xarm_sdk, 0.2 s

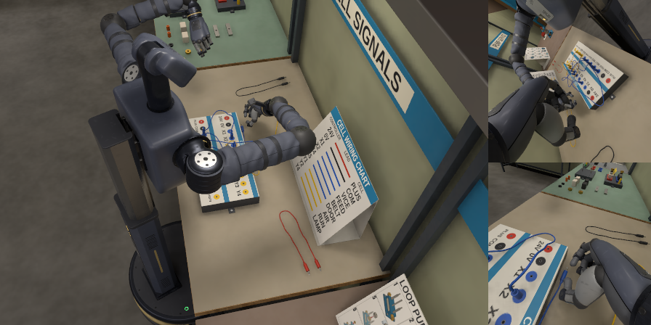R 442 148 77, -43 15 -89, 33 94 0, 13, tips 17 27 106, 17 67 107, 6 43 74, -10 40 66, -22 39 60. L 387 386 290, 25 -18 -95, 45 89 -5, 13, tips 17 -27 106, 17 -67 108, 6 -43 75, -10 -41 66, -21 -39 60. Base. Camera -223 -896 1385, 33 52 -79, 85 -52 1
right.set_servo_cartesian([441.8, 148.2, 77.3, -179.7, -27.3, 160.4])
right.set_gripper_position(113)
right.move_thumb(17.2, 27.4, 106.3)
right.move_index(17.3, 66.8, 107.4)
right.move_middle(6.4, 43.3, 73.9)
right.move_ring(-10.1, 40.2, 66.0)
right.move_little(-21.6, 38.9, 59.7)
left.set_servo_cartesian([386.7, 385.5, 290.5, -176.9, 17.5, 154.1])
left.set_gripper_position(114)
left.move_thumb(17.0, -27.4, 106.4)
left.move_index(17.2, -67.0, 107.5)
left.move_middle(6.3, -43.4, 74.5)
left.move_ring(-9.9, -40.7, 65.7)
left.move_little(-21.0, -39.2, 59.8)
base.move(0.0, 0.0, 0.0)

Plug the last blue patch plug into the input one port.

right.set_servo_cartesian([442.2, 148.8, 50.0, -180.0, -27.0, 160.3])
right.set_gripper_position(116)
right.move_thumb(17.2, 27.3, 106.3)
right.move_index(16.9, 66.7, 107.3)
right.move_middle(6.4, 43.4, 74.0)
right.move_ring(-10.2, 40.1, 66.0)
right.move_little(-21.5, 39.0, 59.7)
left.set_servo_cartesian([389.2, 389.7, 292.0, -179.1, 16.0, 158.5])
left.set_gripper_position(112)
left.move_thumb(17.1, -27.0, 106.4)
left.move_index(16.8, -66.8, 107.5)
left.move_middle(6.3, -43.7, 74.5)
left.move_ring(-10.0, -40.8, 65.2)
left.move_little(-20.7, -39.2, 60.0)
base.move(0.1, 0.0, 0.0)
